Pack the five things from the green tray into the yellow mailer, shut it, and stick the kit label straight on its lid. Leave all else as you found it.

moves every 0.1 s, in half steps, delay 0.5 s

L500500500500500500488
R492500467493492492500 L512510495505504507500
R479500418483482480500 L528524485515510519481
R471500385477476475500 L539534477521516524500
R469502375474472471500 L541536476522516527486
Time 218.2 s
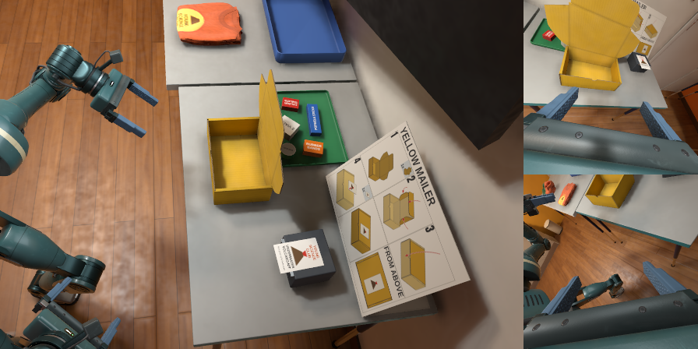C558 R444707303511568573577541450110e393716224 L456704412580557481491480402110e379729457

R469500375472472470500 L542536479522516527500
R469500375471472472500e431472454 L542534479522516527500
R476500410480478481500e444474465 L530526484515512519500
R489500459491490491500e472486484 L513512493507506508500
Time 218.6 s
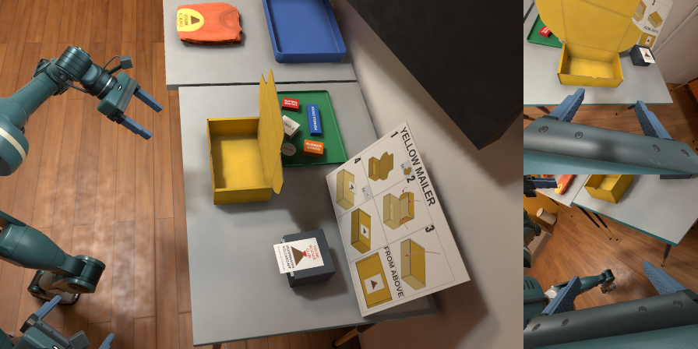C558 R441707288512574567586526456110e386714218 L461708409572567482486488402087e383720460

Re495498497
hold
hold
hold
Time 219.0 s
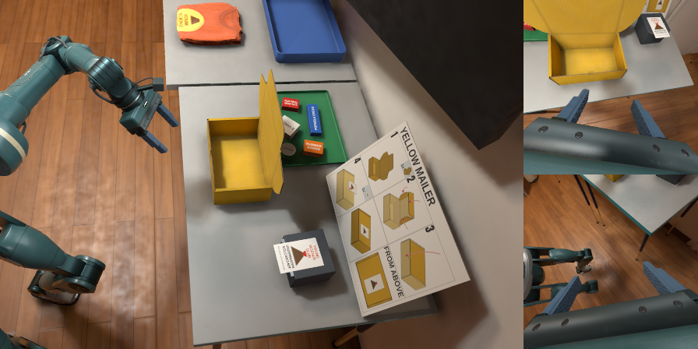C558 R435707263516581556596501471110e372709208 L469715405556582486477500403076e393703462

B500503499
B500506499
B500508498
B500510498
B500513497
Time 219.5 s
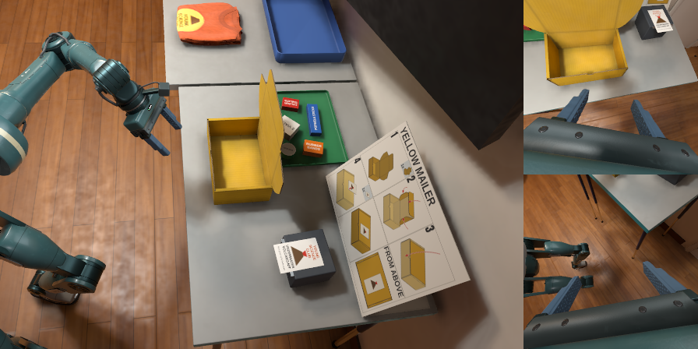C558 R434707262516582555596500472110e372709208 L469716405556582486476500403076e393703462

B500516496
B500519496
B501521495
B501523495
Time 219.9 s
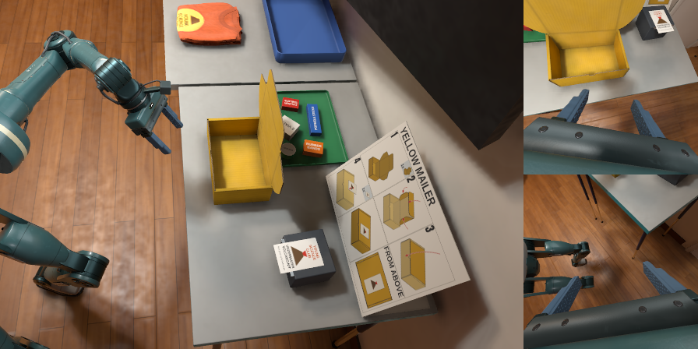C558 R435707264516582555596500471110e372709211 L470716407556582486476500403076e395703465

B500525494
B500527494
B500529493
B501530493
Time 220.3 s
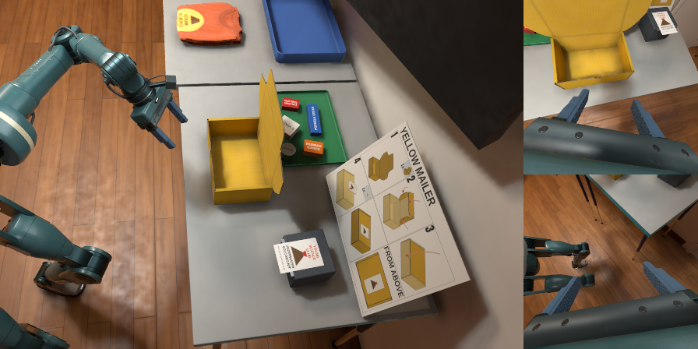C558 R436707270517582555595500470110e373709218 L473715413555582486475500403076e398703472

B501532493
B500534492
B500535492
B501537492
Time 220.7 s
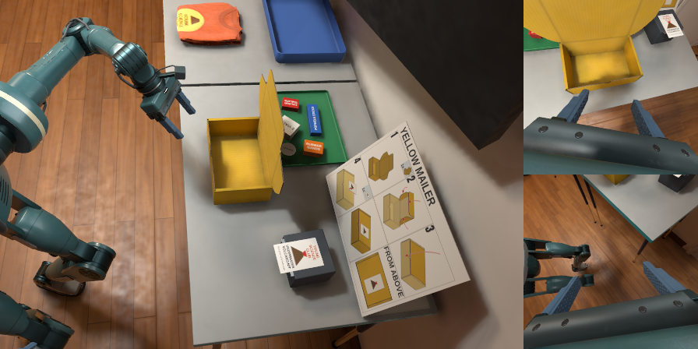C558 R438707279518582554595500469110e374709229 L478715421555582485473500404076e404703482

B501538491
B500538491
B500539491
B501540491
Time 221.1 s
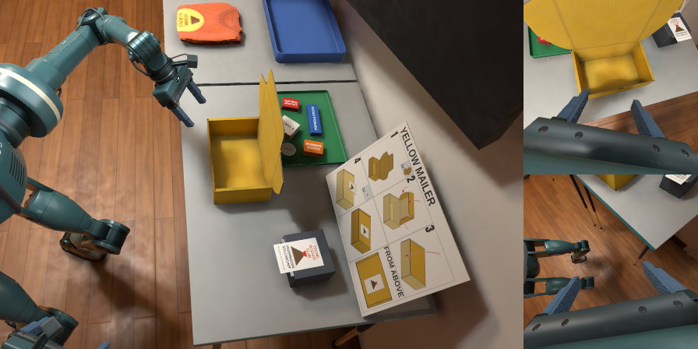C558 R441707291519582554594500466110e376709242 L484716431555582483471500404076e412703494

B501540491
B501540491
B501540491
B501540490
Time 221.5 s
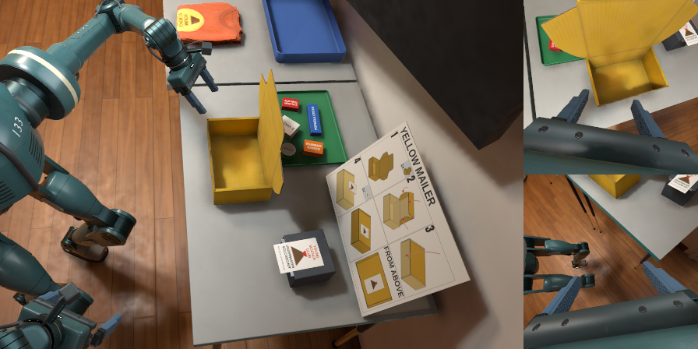C558 R445707304521582553593500464110e378709257 L491716443554582482468500405076e421703508

B500540491
B500539491
B500538491
B501537491
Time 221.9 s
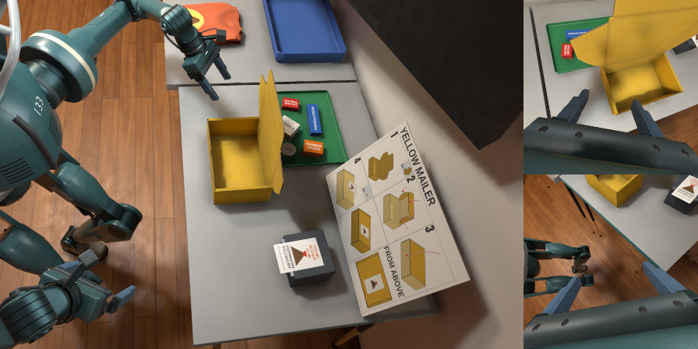C558 R449707317522582553592500461110e381709273 L500715456554582480465500406076e431703523

B501537492
B501536492
B500534492
B500532492
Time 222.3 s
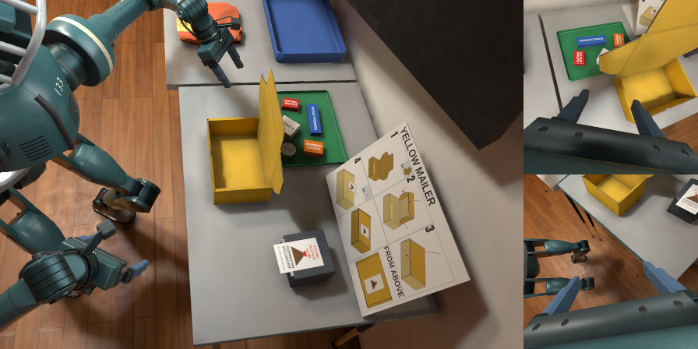C558 R454707331524582552591500459110e384709288 L508716468553582479463500407076e442703536

B500530493
B501529494
B501527494
B500525494
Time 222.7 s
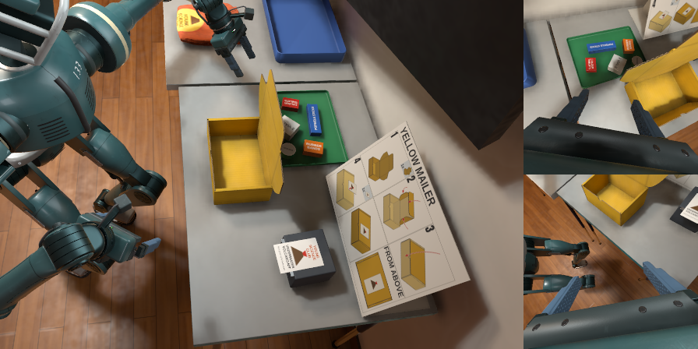C558 R459707343525582552590500456110e388709302 L516716479553582477461500408076e451703549

B500523494
B500521495
B500518496
B500516497
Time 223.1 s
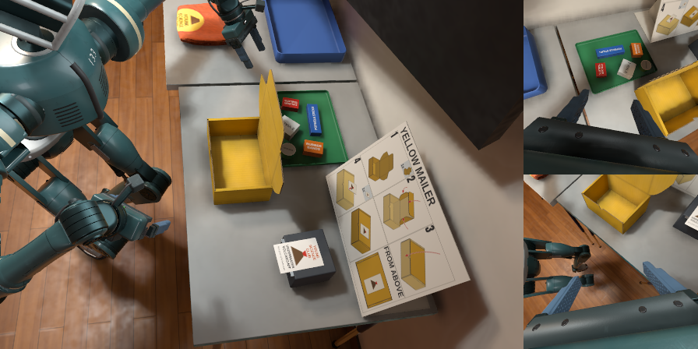C558 R462707353526582551589500455110e391709313 L523716487552582476459500409076e459703558

B500513497
B501510497
B500508498
B500506499
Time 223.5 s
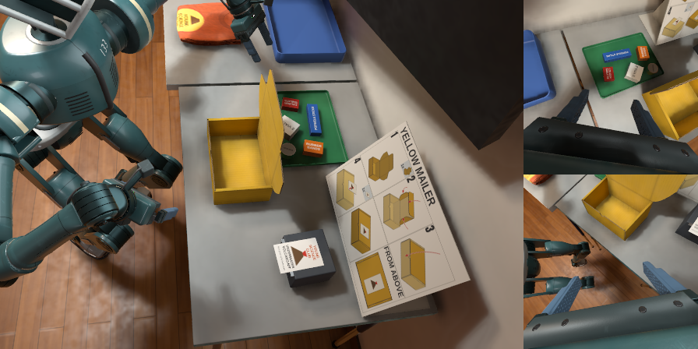C558 R466707361527582551588500453110e393709321 L528716494552582476457500410076e465703566

hold
hold
hold
hold
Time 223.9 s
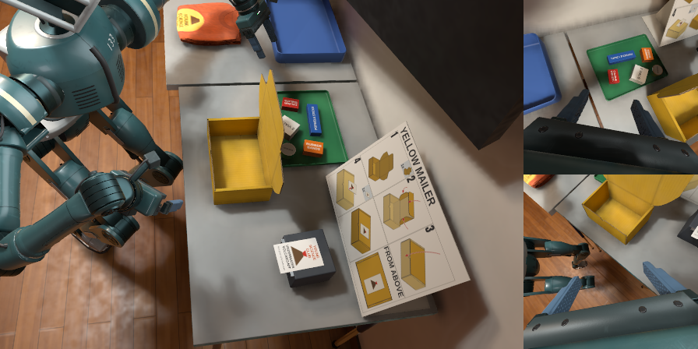C558 R467707365527582550588500452110e395709325 L531716497552582475456500410076e469703569

hold
hold
hold
hold
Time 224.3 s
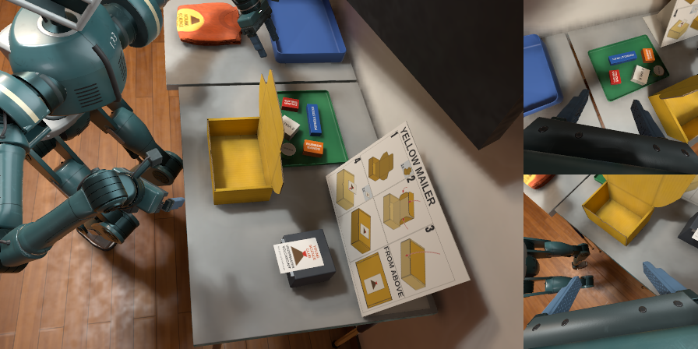C558 R468707365527582550588500452110e395709326 L532716498552582475456500410076e469703570

Le504512497
L499500502e509520491
Le509522491
Le509522491
L502500501e509522491
L501500503e511524488
L499500502500498500500e511528488
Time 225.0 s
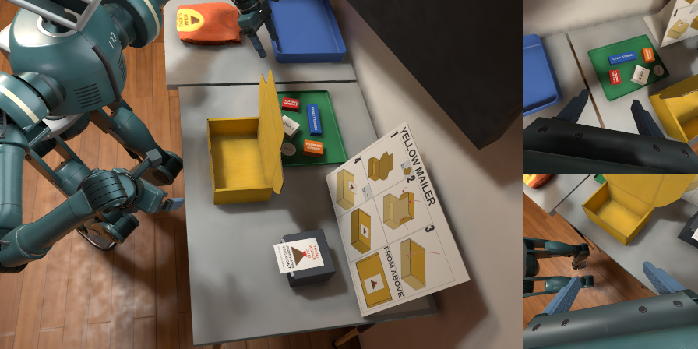C558 R468707366527582550588500452110e395709326 L532716498551582475456500410076e470705569

Le512532486
L500502500e514536480
Le513528482
hold
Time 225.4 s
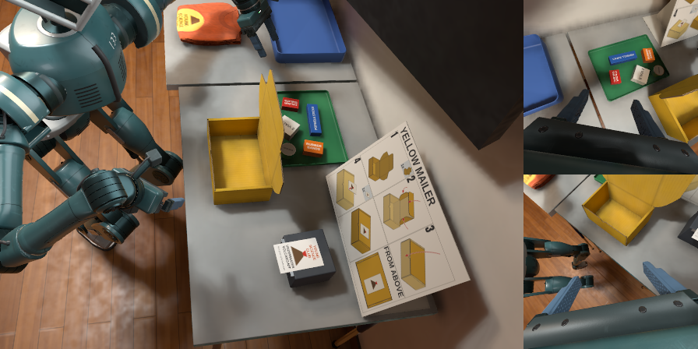C558 R468707366527582550588500452110e395709326 L532716498551582475456500410076e472710567

hold
L503502499500502500497
L522514487500516500500
L542526474500528500496
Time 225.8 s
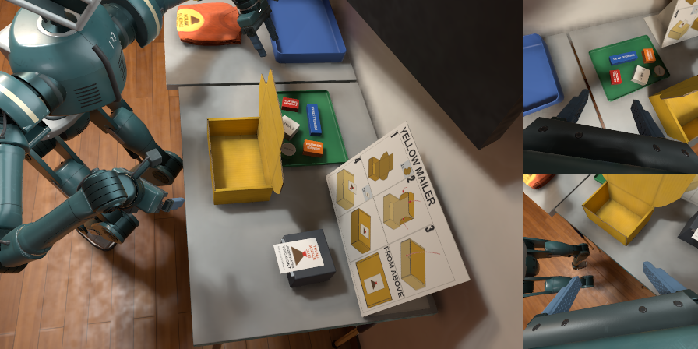C558 R468707366527582550588500452110e395709326 L532716498552582475456500410076e474717563

L549530469500534500500
L549532469500536500500e513484496
L551532470500536500500e518492491
L551532470498536499496e526504480
